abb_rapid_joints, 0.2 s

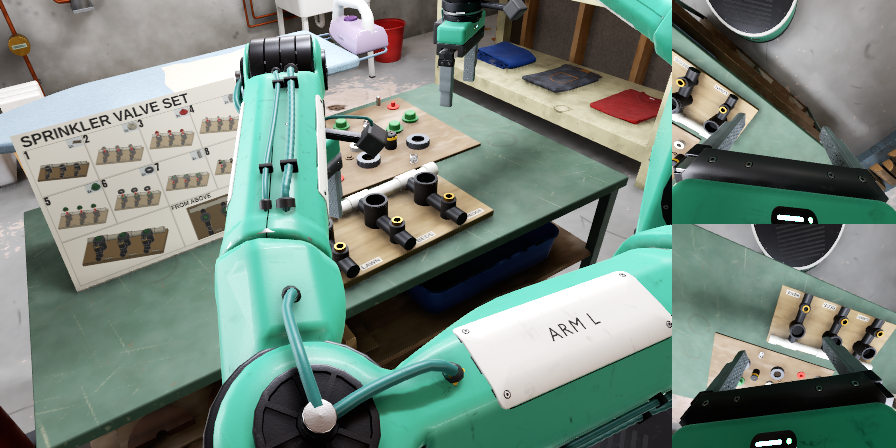R joints 108 45 -87 118 -72 97 -105, 472 -170 259, 0 0 -100, 0 100 0, 110. L joints 103 59 -86 115 103 -101 58, 501 286 239, 0 0 -100, 0 100 0, 110. Torso joints 515. Base. Camera 193 678 629, 45 -66 -61, -86 -51 -8
T_ROB_R: MoveAbsJ [107.8,45.1,-87.5,118.4,-71.7,97.2,-105.3], vmax, fine, tool0;
T_ROB_R: g_MoveTo 110.0;
T_ROB_L: MoveAbsJ [102.9,59.0,-85.8,115.4,102.7,-100.8,57.9], vmax, fine, tool0;
T_ROB_L: g_MoveTo 110.0;
Set_torso [515.0];
Set_base [0.0,0.0,0.0];

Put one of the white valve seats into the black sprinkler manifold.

T_ROB_R: MoveAbsJ [107.9,45.2,-87.4,118.5,-71.6,97.2,-105.2], vmax, fine, tool0;
T_ROB_L: MoveAbsJ [103.0,59.0,-85.8,115.6,102.8,-100.8,58.0], vmax, fine, tool0;
Set_base [22.4,14.9,5.3];
